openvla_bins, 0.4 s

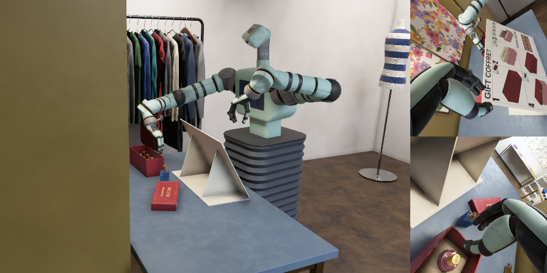R -222 60 1911, -3 96 27, 52 25 -82, 30, tips 13 18 104, 18 61 105, 3 61 105. L 132 -63 1577, -3 96 28, 86 16 -49, 23, tips 12 -22 104, 17 -58 105, 4 -57 105. Base. Camera 707, 3 -96 -27

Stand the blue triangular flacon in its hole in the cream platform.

128 128 128 128 128 128 96 128 128 128 128 128 128 128 128 128 128 128 128 128 128 128 74 128 128 128 128 128 128 128 128 128 132 119 156
